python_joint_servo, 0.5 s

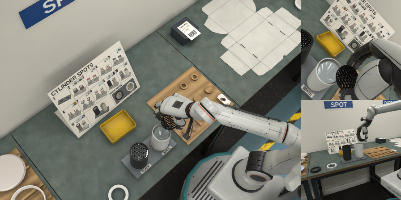R joints -21 -21 116 -30 59 4, 488 142 192, 0 -4 -100, 99 10 0, 69, tips 21 22 176, 34 112 178, 9 112 178, -14 61 80, -31 59 73. Torso joints 323. Base. Camera 214 678 1566, 26 -36 -89, -76 -65 4
arm.servo_j([-0.369, -0.373, 2.027, -0.516, 1.032, 0.070])
arm.gripper.move(0.069)
arm.move_thumb(0.021, 0.022, 0.176)
arm.move_index(0.034, 0.112, 0.178)
arm.move_middle(0.009, 0.112, 0.178)
arm.move_ring(-0.014, 0.061, 0.080)
arm.move_little(-0.031, 0.059, 0.073)
torso.move(0.323)
base.move(0.000, 0.000, 0.000)

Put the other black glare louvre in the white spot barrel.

arm.servo_j([-0.462, -0.322, 1.990, -0.489, 1.014, 0.062])
arm.gripper.move(0.054)
arm.move_thumb(0.022, 0.031, 0.176)
arm.move_index(0.034, 0.107, 0.178)
arm.move_middle(0.009, 0.107, 0.177)
arm.move_ring(-0.014, 0.062, 0.079)
arm.move_little(-0.030, 0.059, 0.073)
